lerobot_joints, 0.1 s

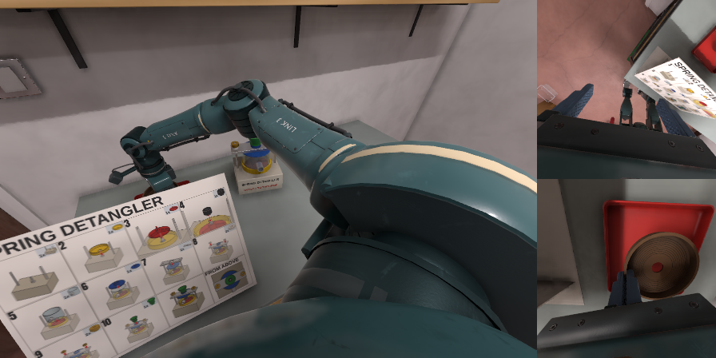R joints 93 23 -118 59 -74 69 -50, 590 -202 86, 0 0 -100, 99 -14 0, 3. L joints 132 42 -113 89 -60 97 -137, 464 230 390, 0 0 -100, 0 -100 0, 110. Torso joints 458. Base. Head -51 41. Camera 82 -65 553, 47 -58 -66, -78 -63 0
{"right_j1.pos": 92.7, "right_j2.pos": 23.5, "right_j3.pos": -117.5, "right_j4.pos": 59.3, "right_j5.pos": -73.5, "right_j6.pos": 69.0, "right_j7.pos": -49.8, "right_grip.pos": 3, "left_j1.pos": 132.0, "left_j2.pos": 41.6, "left_j3.pos": -112.8, "left_j4.pos": 89.4, "left_j5.pos": -59.8, "left_j6.pos": 97.2, "left_j7.pos": -136.5, "left_grip.pos": 100, "t1.pos": 457.5, "forward.pos": 0.0, "left.pos": 0.0, "turn_left.pos": 0.0, "pan.pos": -51.2, "tilt.pos": 41.5}

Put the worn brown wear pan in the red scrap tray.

{"right_j1.pos": 92.4, "right_j2.pos": 23.5, "right_j3.pos": -117.5, "right_j4.pos": 59.6, "right_j5.pos": -73.8, "right_j6.pos": 68.1, "right_j7.pos": -49.5, "right_grip.pos": 0, "left_j1.pos": 132.0, "left_j2.pos": 41.7, "left_j3.pos": -112.8, "left_j4.pos": 89.5, "left_j5.pos": -59.8, "left_j6.pos": 97.2, "left_j7.pos": -136.5, "left_grip.pos": 100, "t1.pos": 457.6, "forward.pos": -0.2, "left.pos": -0.1, "turn_left.pos": 0.0, "pan.pos": -51.0, "tilt.pos": 41.4}
